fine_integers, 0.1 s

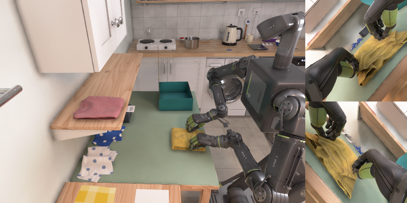R 350 -141 840, 57 4 -82, 77 33 55, 0, tips 15 43 123, 21 56 126, 4 56 125, -13 56 122, -28 59 109. L 347 0 839, 56 -7 -83, -76 36 -54, 0, tips 15 -42 123, 21 -56 126, 4 -56 125, -13 -57 122, -27 -58 110. Base. Camera 514 835 1625, 5 -86 -51, -100 -4 -3
35007,-14119,84036,15023,21462,5262,0,1462,4315,12325,2090,5572,12574,380,5582,12545,-1271,5597,12202,-2792,5881,10937,34672,49,83912,-14680,21942,-5292,0,1485,-4236,12330,2080,-5576,12574,411,-5577,12516,-1268,-5669,12175,-2726,-5842,10959,0,0,0

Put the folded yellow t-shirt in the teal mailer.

34033,-14046,83453,15046,21533,5199,1218,1562,2814,12625,2087,5557,12570,415,5521,12478,-1270,5604,12200,-2784,5903,10936,33800,103,83440,-14685,21990,-5242,686,1585,-3336,12530,2078,-5557,12569,409,-5569,12517,-1270,-5662,12177,-2735,-5908,10961,-1,-3,1
